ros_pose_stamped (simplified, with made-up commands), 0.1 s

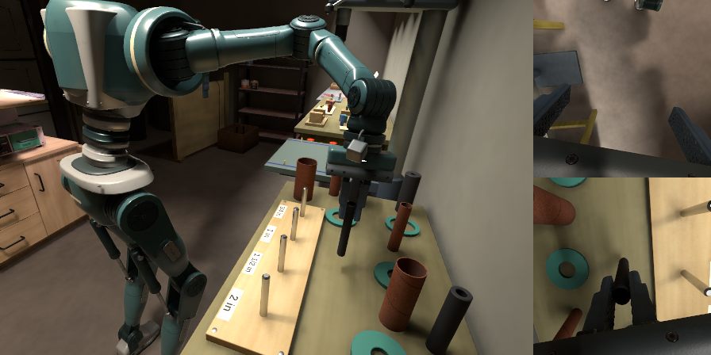R 94 -656 134, -13 -6 -99, -42 91 0, 16. L 334 54 241, 0 0 -100, 0 100 0, 110. Base. Camera -367 -781 408, 74 52 -43, 59 -80 6
right_pose: {position: {x: 0.0935, y: -0.6561, z: 0.1342}, orientation: {x: 0.213, y: -0.975, z: 0.015, w: 0.068}}
right_gripper: {position: 0.0164}
left_pose: {position: {x: 0.3341, y: 0.0541, z: 0.2414}, orientation: {x: 0.000, y: -1.000, z: 0.000, w: 0.000}}
left_gripper: {position: 0.1100}
base: {forward: 0.0000, left: 0.0000, turn_left: 0.000}

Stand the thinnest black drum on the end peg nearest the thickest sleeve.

right_pose: {position: {x: 0.1131, y: -0.6269, z: 0.1532}, orientation: {x: 0.289, y: -0.955, z: 0.021, w: 0.067}}
right_gripper: {position: 0.0150}
left_pose: {position: {x: 0.3342, y: 0.0543, z: 0.2414}, orientation: {x: 0.001, y: -1.000, z: 0.000, w: 0.000}}
base: {forward: 0.0000, left: -0.0001, turn_left: 0.000}
